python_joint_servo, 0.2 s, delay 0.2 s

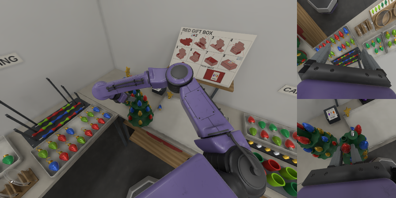R joints 110 13 65 82 -47 -135 6, 562 -150 265, 19 -67 -72, -96 -27 0, 28. L joints 168 44 16 89 -10 -110 34, 475 401 425, 0 0 -100, 21 98 0, 94. Torso joints 754. Base. Head -28 46. Camera 121 -38 711, 61 -33 -72, -47 -88 0
right.servo_j([1.923, 0.225, 1.135, 1.439, -0.821, -2.349, 0.107])
right.gripper.move(0.028)
left.servo_j([2.930, 0.770, 0.278, 1.550, -0.172, -1.912, 0.591])
left.gripper.move(0.094)
torso.move(0.754)
base.move(0.000, 0.000, 0.000)
head.move(-0.487, 0.803)

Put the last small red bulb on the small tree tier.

right.servo_j([1.902, 0.232, 1.144, 1.443, -0.842, -2.350, 0.111])
right.gripper.move(0.023)
left.servo_j([2.929, 0.771, 0.278, 1.551, -0.173, -1.911, 0.591])
head.move(-0.487, 0.800)
